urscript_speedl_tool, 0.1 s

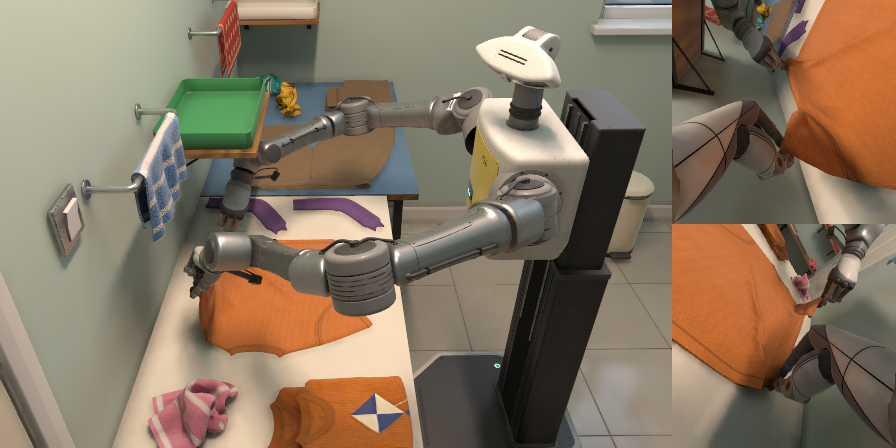R -295 935 1312, -34 94 -3, -3 -5 -100, 0, tips 17 42 133, 18 59 134, 7 48 68, -11 46 60. L -326 875 1007, -53 85 -8, 14 0 -99, 0, tips 18 -43 132, 18 -60 133, 7 -48 68, -11 -46 60. Base. Camera 984, 0 57 82, 100 1 0

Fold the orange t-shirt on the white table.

speedl(in_tool([0.032, 0.005, -0.034, 0.00, -0.25, -0.05]), a=5) # right
rq_move(255) # right
set_thumb([0.000, 0.001, -0.009]) # right
set_index([0.000, 0.000, 0.000]) # right
set_middle([0.000, 0.000, 0.000]) # right
set_ring([0.000, 0.000, 0.000]) # right
speedl(in_tool([0.049, 0.008, -0.077, 0.07, -0.11, 0.05]), a=5) # left
rq_move(255) # left
set_thumb([0.000, 0.000, 0.000]) # left
set_index([0.000, 0.000, 0.000]) # left
set_middle([0.000, 0.000, 0.000]) # left
set_ring([0.000, 0.000, 0.000]) # left
set_base([0.000, 0.000, 0.00])
